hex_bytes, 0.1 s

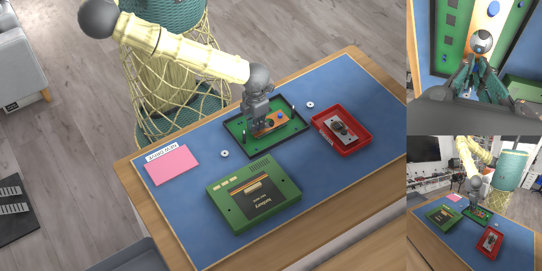R 51 1356 1086, 0 100 0, 48 0 -88, 11. Camera 1429, -7 79 61, 100 9 0

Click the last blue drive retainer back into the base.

8027FB81C800800800F20
